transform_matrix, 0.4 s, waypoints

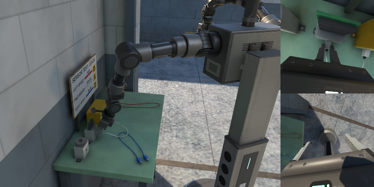R 549 -110 436, 0 0 -100, 0 -100 0, 110. L 209 761 44, 20 35 -91, 87 -49 0, 17. Camera -951 980 869, 83 -33 -44, -36 -93 3
right matrix: 1.000 0.000 -0.001 0.549 0.000 -1.000 -0.001 -0.110 -0.001 0.001 -1.000 0.436; gripper: 0.110
left matrix: 0.449 0.871 0.197 0.209 0.797 -0.491 0.353 0.761 0.405 -0.001 -0.915 0.044; gripper: 0.017

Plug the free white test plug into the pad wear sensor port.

right matrix: 1.000 0.000 -0.001 0.548 0.000 -1.000 0.000 -0.111 -0.001 0.000 -1.000 0.436
left matrix: 0.449 0.871 0.197 0.208 0.796 -0.491 0.354 0.761 0.405 -0.002 -0.914 0.045; gripper: 0.032
